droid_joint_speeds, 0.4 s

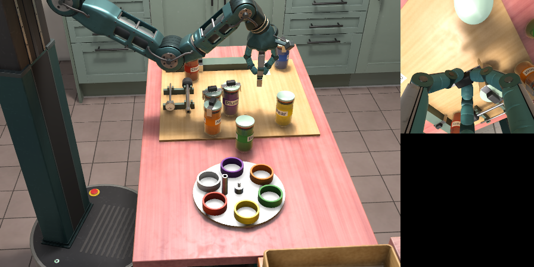R joints -5 53 82 20 -99 158, 637 90 159, 0 1 -100, -80 -60 0, 13, tips 0 -15 151, 11 7 150, -14 8 152. Torso joints 635. Base. Camera 757 -1255 962, -18 77 -61, 98 22 -2

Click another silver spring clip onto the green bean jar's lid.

[0.44, 0.00, 0.11, 0.06, -0.13, -0.03, 1.00, 0.000, 0.000, 0.000, 0.000, 0.000, 0.000, 0.000, -0.003, 0.000, 0.000, 0.000, 0.000, 0.000]
